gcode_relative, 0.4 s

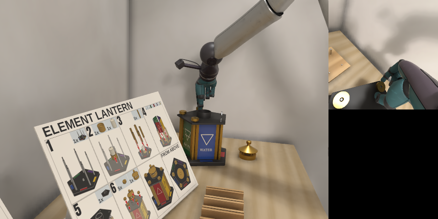R 533 -308 964, -1 0 -100, 21 -98 0, 17, tips 16 24 124, 15 67 126, 7 44 71, -10 42 63, -21 40 56. Base. Camera 432 821 1255, 20 -94 -26, -98 -21 3

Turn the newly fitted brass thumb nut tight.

G91 G1 X1.6 Y1.4 Z0.4 A0.2 B-0.4 C0.0 S12.6
M100 (thumb) -1.1 3.0 0.0
M100 (index) 0.3 -0.6 -1.3
M100 (middle) -0.5 -0.5 1.6
M100 (ring) 0.0 -1.1 1.2
M100 (little) -0.2 -0.9 2.3
